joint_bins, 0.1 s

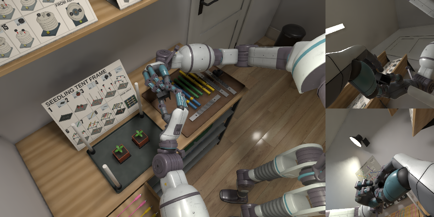R joints 31 50 -16 100 -22 62 157, 567 -220 383, -42 91 1, 79 36 50, 12, tips 21 41 152, 34 73 155, 9 74 154. L joints 63 34 -71 110 20 32 -2, 554 -183 379, 43 -90 2, 56 25 -79, 40, tips 21 -28 153, 34 -88 155, 9 -89 155. Torso joints 534. Base. Camera 532 303 1003, 4 -57 -82, -100 -6 -1

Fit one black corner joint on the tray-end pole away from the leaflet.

128 128 128 128 128 128 128 0 128 128 128 128 128 128 128 128 128 128 128 128 128 128 128 128 72 128 124 127 128 131 128 128 130 128 128 128 128 128
